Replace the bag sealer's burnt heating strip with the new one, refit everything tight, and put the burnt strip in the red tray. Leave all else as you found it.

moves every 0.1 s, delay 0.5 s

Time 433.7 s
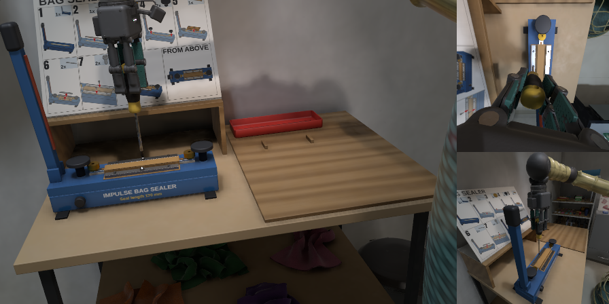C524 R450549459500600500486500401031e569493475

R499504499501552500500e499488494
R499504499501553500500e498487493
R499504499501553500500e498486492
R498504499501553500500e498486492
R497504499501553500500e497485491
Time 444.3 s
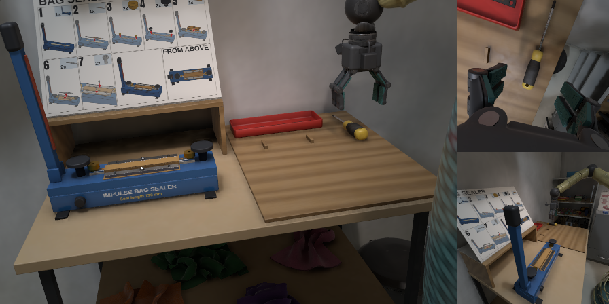C524 R579583507499600500599501516100e681480460

R502479491e456448467
R503480491e456454466
R502481490e458461467
R500481490e462468470
R500484492e469476475
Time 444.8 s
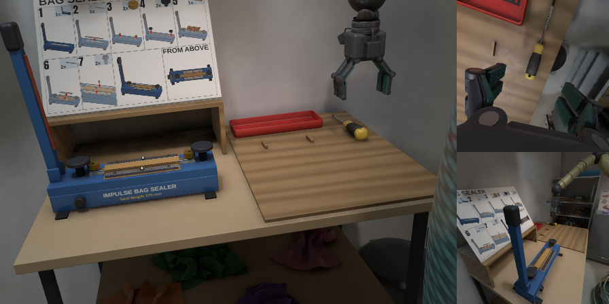C524 R580575503499600500599501516100e666454449

R501492497e484488487
Re496497497
hold
hold
hold
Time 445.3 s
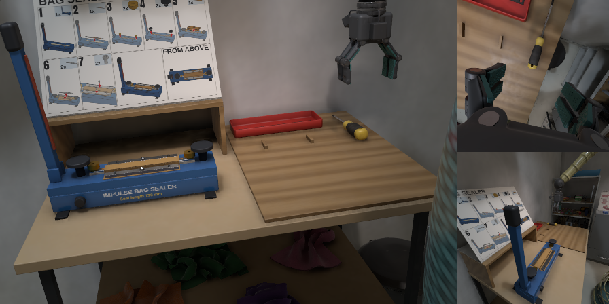C524 R581565498499600500599501516100e644430430

hold
hold
hold
hold
hold
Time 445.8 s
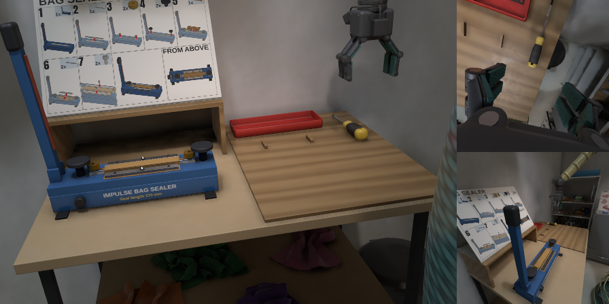C524 R581564498499600500599501517100e639427427

hold
hold
hold
hold
hold
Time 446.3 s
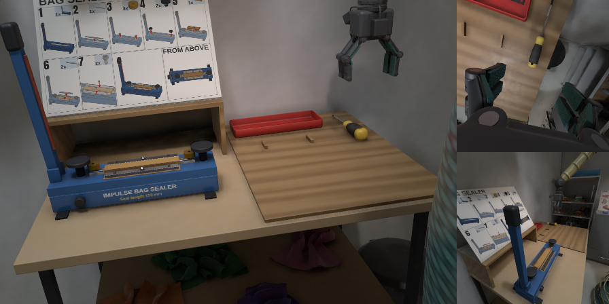C524 R581564498499600500599501517100e639427427

hold
hold
hold
hold
hold
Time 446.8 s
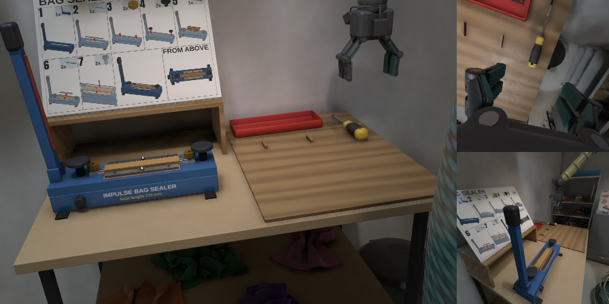C524 R581564498499600500599501517100e639427427

done
